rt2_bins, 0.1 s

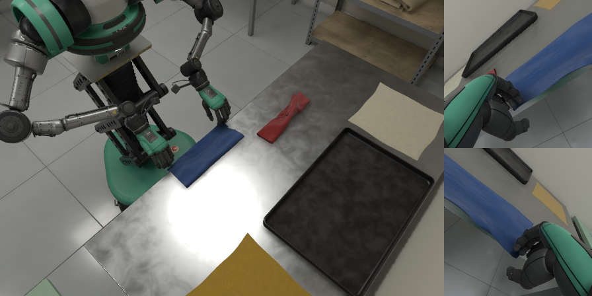R 416 -130 17, 17 0 -98, 98 1 17, 29, tips 15 25 124, 21 69 125, 4 69 125, -13 69 122, -28 71 109. L 428 120 18, 18 -3 -98, -98 -1 -18, 28, tips 15 -25 125, 21 -69 125, 4 -69 125, -13 -69 122, -28 -71 109. Base. Camera 1022 -481 1042, -39 42 -82, 73 68 0

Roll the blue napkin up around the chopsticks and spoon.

0 127 128 129 128 128 128 159 128 126 128 128 130 128 128 130 128 128 130 128 128 130 128 125 128 128 128 128 128 161 128 130 128 128 126 128 128 126 128 128 126 128 128 126 128 128 128 128
